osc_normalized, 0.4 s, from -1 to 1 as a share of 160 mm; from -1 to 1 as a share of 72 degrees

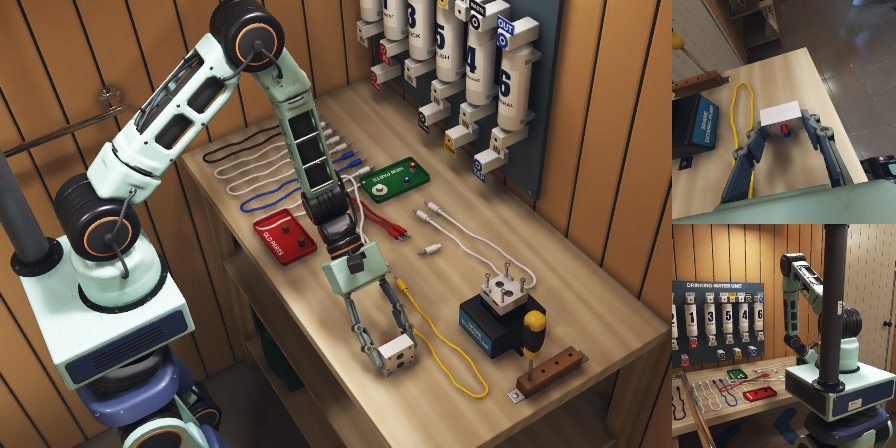R 391 -249 890, 0 -71 -70, -100 0 0, 57. Base. Camera -32 -977 2037, 31 64 -70, 86 -50 -9

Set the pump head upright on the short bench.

[0.001, -0.009, 0.028, 0.032, 0.001, 0.000, 0.31, 0.000, 0.000, 0.000]
